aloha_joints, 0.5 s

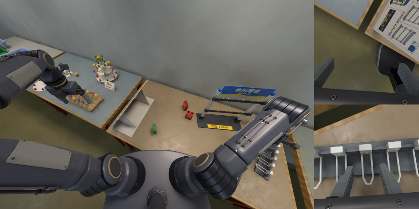R joints 47 52 -33 76 -28 31 97, 191 -743 80, -37 -38 -85, -72 69 0, 44. L joints 18 3 -2 93 -19 77 -17, 371 411 402, 0 0 -100, 0 -100 0, 110. Torso joints 567. Base. Head 0 54. Camera 45 -1 831, 58 0 -81, 0 -100 0
[0.315, 0.056, -0.036, 1.622, -0.333, 1.352, -0.296, 1.00, 0.820, 0.909, -0.569, 1.318, -0.481, 0.547, 1.690, 0.40, 0.567, 0.000, 0.000, 0.000, 0.002, 0.950]

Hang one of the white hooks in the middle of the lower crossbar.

[0.315, 0.056, -0.036, 1.622, -0.333, 1.351, -0.296, 1.00, 0.911, 1.006, -0.541, 1.223, -0.456, 0.509, 1.661, 0.31, 0.567, 0.000, 0.000, 0.000, 0.003, 0.950]
